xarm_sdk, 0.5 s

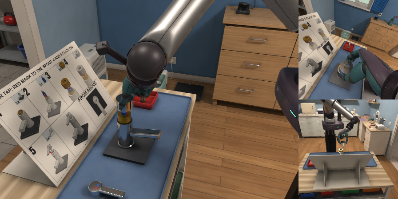R 591 38 209, 39 -8 -92, -20 -98 0, 41, tips 15 17 124, 24 73 125, 6 73 125, -10 42 56, -22 42 51. Base. Camera 478 631 614, 7 -83 -56, -100 -8 0
arm.set_servo_cartesian([591.4, 38.4, 208.9, -179.9, -23.3, -11.8])
arm.set_gripper_position(365)
arm.move_thumb(15.4, 16.9, 124.4)
arm.move_index(24.0, 73.5, 125.1)
arm.move_middle(6.2, 72.8, 125.2)
arm.move_ring(-9.6, 42.0, 56.2)
arm.move_little(-21.8, 41.6, 51.0)
base.move(0.0, 0.0, 0.0)

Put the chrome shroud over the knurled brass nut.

arm.set_servo_cartesian([601.7, 15.5, 200.8, -180.0, -23.5, -11.9])
arm.set_gripper_position(236)
arm.move_thumb(17.0, 39.1, 120.2)
arm.move_index(22.7, 62.6, 123.1)
arm.move_middle(5.4, 62.0, 122.1)
arm.move_ring(-9.7, 42.2, 56.0)
arm.move_little(-21.5, 41.6, 50.9)
base.move(0.0, -0.1, 0.0)
